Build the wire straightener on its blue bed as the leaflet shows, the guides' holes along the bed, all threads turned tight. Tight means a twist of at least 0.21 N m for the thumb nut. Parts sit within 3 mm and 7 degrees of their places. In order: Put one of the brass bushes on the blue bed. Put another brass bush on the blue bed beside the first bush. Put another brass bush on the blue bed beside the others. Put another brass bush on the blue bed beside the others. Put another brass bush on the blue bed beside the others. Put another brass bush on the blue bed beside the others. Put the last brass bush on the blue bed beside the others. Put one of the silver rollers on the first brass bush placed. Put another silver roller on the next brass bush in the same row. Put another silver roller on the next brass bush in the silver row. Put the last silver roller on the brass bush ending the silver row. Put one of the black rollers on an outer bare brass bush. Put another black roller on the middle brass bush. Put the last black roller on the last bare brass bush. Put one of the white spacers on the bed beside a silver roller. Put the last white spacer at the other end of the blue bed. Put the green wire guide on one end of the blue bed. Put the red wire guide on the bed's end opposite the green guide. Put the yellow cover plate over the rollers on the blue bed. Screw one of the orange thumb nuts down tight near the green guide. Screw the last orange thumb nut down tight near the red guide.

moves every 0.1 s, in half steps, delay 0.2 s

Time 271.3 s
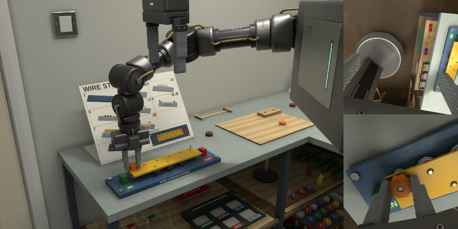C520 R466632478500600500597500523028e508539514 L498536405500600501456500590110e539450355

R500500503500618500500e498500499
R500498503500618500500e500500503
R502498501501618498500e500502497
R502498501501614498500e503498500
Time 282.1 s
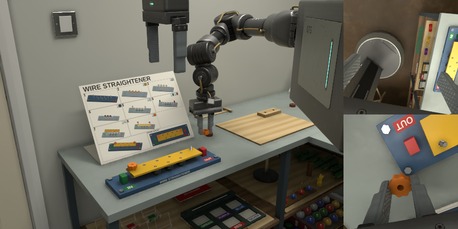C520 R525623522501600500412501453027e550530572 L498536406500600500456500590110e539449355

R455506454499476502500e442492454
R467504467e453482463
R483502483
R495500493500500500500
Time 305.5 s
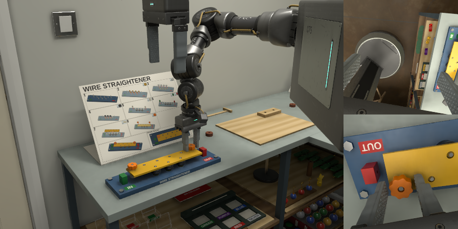C520 R514631512500600500423500436039e533527558 L498536406500600500456500590110e539449355

hold
hold
hold
hold
hold
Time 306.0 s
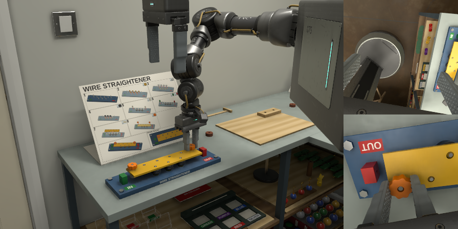C520 R514631512500600500423500436028e533527558 L498536406500600500456500590110e539449354

R500500500500506500500
R500500500500530500500
R500500500500558500500
R500500500500588500500
R500500500500608500500e502506504
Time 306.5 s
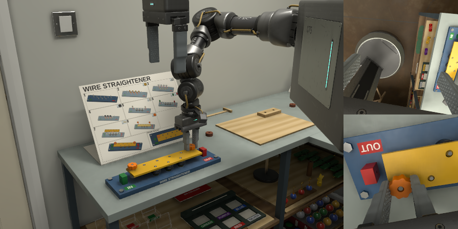C520 R514631512500600500415500447028e533528558 L498536406500600500456500590110e539449354

R500500500498616499500
R500500500500618500500
R500500500500618500500e503506505
R500500500500618500500
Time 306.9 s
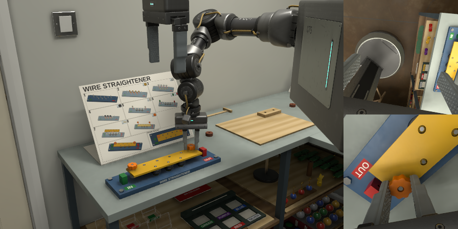C520 R514631512500600500402500518028e534529559 L498536406500600501456500590110e539449355

R500500500500618500500
R500500500500620500500
R500500500500618500500e502504501
R500500500500616500500
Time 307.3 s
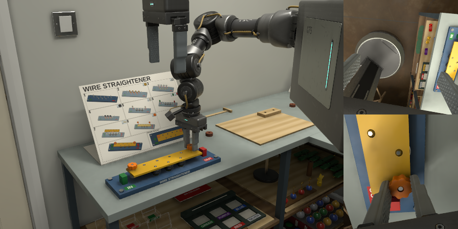C520 R514631512500600500448500585028e535531560 L498536406500600501456500590110e539449355

R500500500500618500500
R500500500500618500500
R500500500500618500500e502506501
R500500500500618500500
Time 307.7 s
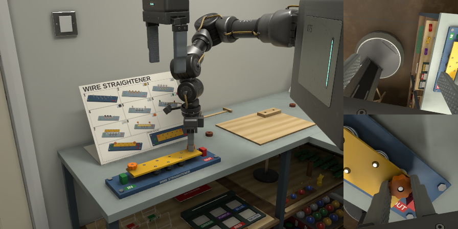C520 R514631512500600500527500596028e535533560 L498536406500600500456500590110e539449354

R500500500500618500500
R500500500500620500500e502502501
R500500500500620500500
R500498500500620500500
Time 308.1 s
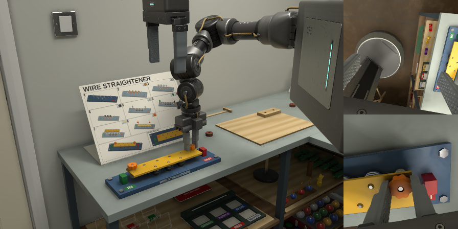C520 R514631512500600500589500546028e536534561 L498536406500600501456500590110e539449355

R500498500500618500500
R502498501500618500500
R502498501500618500500e503502503
R502498501500618500500
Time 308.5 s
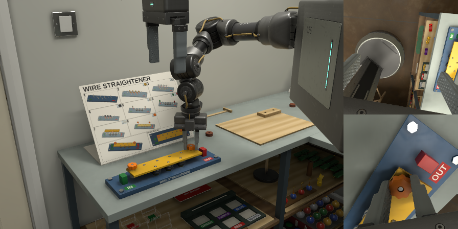C520 R514632512500600500594500465028e536536561 L498536406500600500456500590110e539449355

R502498501500620500500
R500498500500616500500
R500498500500600500500
R500498500500580500500e498498499
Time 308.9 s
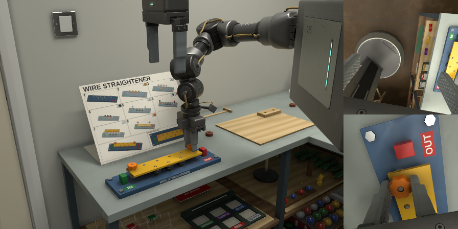C520 R514632512500600500537500407028e537537562 L498536406500600500456500590110e539449354

R502498501500548500500
hold
hold
hold
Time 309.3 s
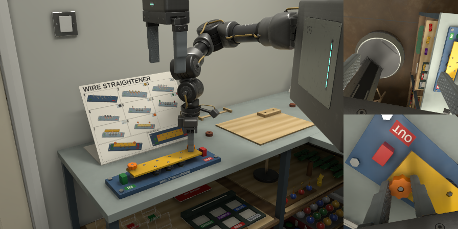C520 R514632512500600500490500400028e537537562 L498536406500600501456500590110e539449354

R502498501500500500511
hold
hold
hold
R500500500500492500500
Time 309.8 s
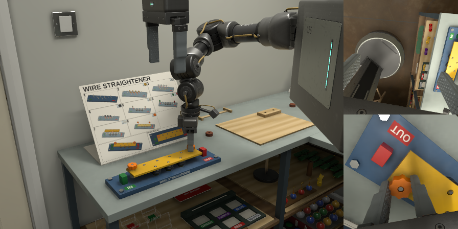C520 R514631512500600500490500401039e537537562 L498536406500600500456500590110e539449355

R498500499500458500500
R500500497500418500500
R501500498500396500500
R500500500500394500500
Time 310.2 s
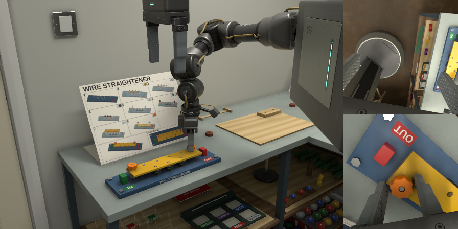C520 R514631512500600500509500400039e537537562 L498536406500600500456500590110e539449355

R500500500500392500500e495492496
R500500500500392500500
R500498500500392500500
R500498500500392500500e495490496
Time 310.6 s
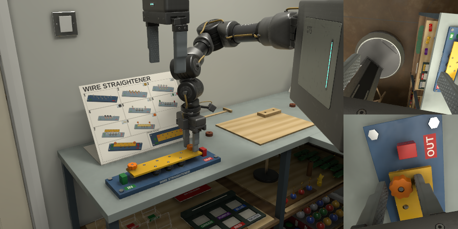C520 R514631512500600500574500433039e537536561 L498536406500600500456500590110e539449355

R500500500500392500500
R501500498500390500500
R501500498500392500500
R500500500500392500500e495492496
